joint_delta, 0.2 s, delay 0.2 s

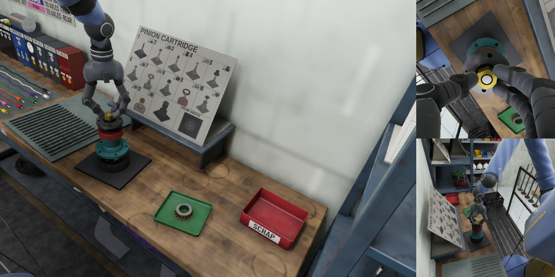R joints 147 -1 -128 120 -31 34 -155, 547 131 230, 0 0 -100, 100 8 0, 20, tips 0 -22 176, 15 20 177, -15 22 178. Torso joints 672. Base. Camera 528 -716 744, 33 74 -59, 94 -33 11

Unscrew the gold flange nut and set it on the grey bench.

R486513516498474498654508t500495499i500505499m500505499 B500500500
